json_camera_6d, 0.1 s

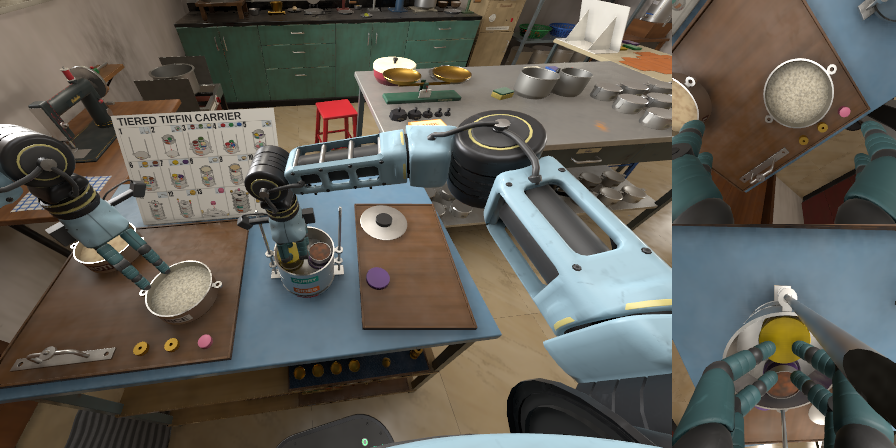R -86 54 582, 7 60 80, -12 -79 60, 16, tips 19 -16 130, 19 16 130, -19 15 130, -19 -15 130. L -385 63 488, 0 67 74, 84 41 -37, 112, tips 19 82 121, 19 -84 120, -19 -84 120, -19 84 120. Base. Head -15 48. Camera 582, 0 -67 -74
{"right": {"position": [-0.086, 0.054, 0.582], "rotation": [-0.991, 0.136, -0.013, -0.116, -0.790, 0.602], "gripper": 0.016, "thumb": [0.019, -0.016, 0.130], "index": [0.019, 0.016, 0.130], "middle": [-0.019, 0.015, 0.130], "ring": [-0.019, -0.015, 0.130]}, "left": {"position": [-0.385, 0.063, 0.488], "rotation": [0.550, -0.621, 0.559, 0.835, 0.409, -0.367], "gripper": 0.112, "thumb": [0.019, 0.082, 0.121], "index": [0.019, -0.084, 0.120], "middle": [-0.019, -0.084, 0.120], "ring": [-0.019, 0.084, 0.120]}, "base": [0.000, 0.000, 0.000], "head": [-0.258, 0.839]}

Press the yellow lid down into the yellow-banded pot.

{"right": {"position": [-0.085, 0.060, 0.590], "rotation": [-0.990, 0.137, -0.008, -0.115, -0.791, 0.601], "gripper": 0.020, "thumb": [0.019, -0.018, 0.132], "index": [0.019, 0.018, 0.131], "middle": [-0.019, 0.018, 0.131], "ring": [-0.019, -0.018, 0.132]}, "left": {"position": [-0.385, 0.063, 0.489], "rotation": [0.550, -0.619, 0.561, 0.835, 0.409, -0.367], "gripper": 0.112, "thumb": [0.019, 0.084, 0.119], "index": [0.019, -0.084, 0.120], "middle": [-0.019, -0.084, 0.120], "ring": [-0.019, 0.084, 0.120]}, "base": [0.000, 0.000, 0.000], "head": [-0.258, 0.839]}
